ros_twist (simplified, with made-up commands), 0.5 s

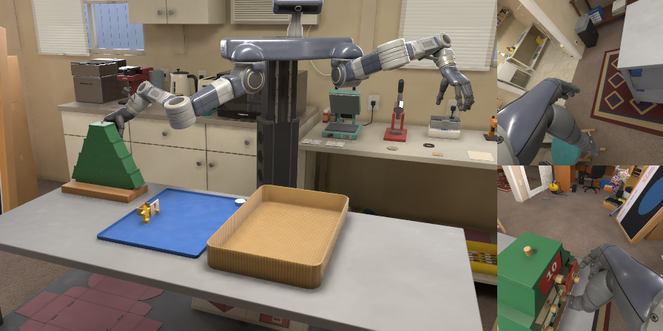R -101 -714 186, 40 -31 -86, -62 -78 -1, 38, tips 14 10 124, 14 82 125, 6 43 68, -10 42 59, -22 41 54. L 366 472 336, 0 0 -100, -100 0 0, 96, tips 15 12 123, 21 -106 124, 4 -106 125, -13 -107 122, -28 -104 102. Base. Camera 1631 -737 629, -90 31 -32, 32 95 0

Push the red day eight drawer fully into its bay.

right_twist: {linear: {x: 0.039, y: 0.033, z: 0.003}, angular: {x: -0.11, y: -0.13, z: 0.24}}
right_gripper: {position: 0.036}
right_thumb: {thumb_x: 0.000, thumb_y: 0.000, thumb_z: 0.000}
right_index: {index_x: 0.000, index_y: 0.000, index_z: 0.000}
right_middle: {middle_x: 0.000, middle_y: 0.001, middle_z: 0.007}
right_ring: {ring_x: 0.000, ring_y: 0.000, ring_z: 0.001}
right_little: {little_x: 0.000, little_y: -0.001, little_z: 0.006}
left_twist: {linear: {x: 0.000, y: 0.000, z: 0.000}, angular: {x: 0.00, y: 0.00, z: 0.00}}
left_gripper: {position: 0.096}
left_thumb: {thumb_x: 0.000, thumb_y: 0.000, thumb_z: 0.000}
left_index: {index_x: 0.000, index_y: 0.000, index_z: 0.000}
left_middle: {middle_x: 0.000, middle_y: 0.000, middle_z: 0.000}
left_ring: {ring_x: 0.000, ring_y: 0.000, ring_z: 0.000}
left_little: {little_x: 0.000, little_y: 0.000, little_z: 0.000}
cmd_vel: {linear: {x: 0.000, y: 0.000}, angular: {z: 0.000}}
